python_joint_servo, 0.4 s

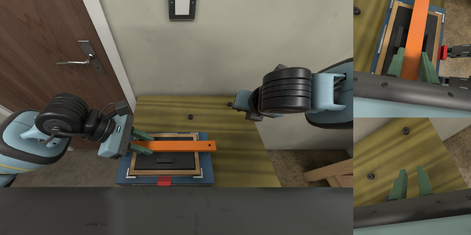R joints 118 52 -94 135 58 -93 -80, 462 -230 169, 50 -16 -85, -30 -95 0, 20. L joints 61 46 -40 138 -99 77 -17, 341 85 148, 1 -68 -73, -100 -1 0, 29. Torso joints 418. Base. Head 0 54. Camera 181 0 515, 58 0 -81, 0 -100 0
right.servo_j([2.056, 0.914, -1.633, 2.354, 1.020, -1.629, -1.399])
right.gripper.move(0.020)
left.servo_j([1.066, 0.801, -0.693, 2.415, -1.720, 1.345, -0.289])
left.gripper.move(0.029)
torso.move(0.418)
base.move(0.000, 0.000, 0.000)
head.move(0.001, 0.950)

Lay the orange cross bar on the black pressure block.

left.servo_j([1.034, 0.811, -0.700, 2.412, -1.740, 1.322, -0.314])
left.gripper.move(0.000)
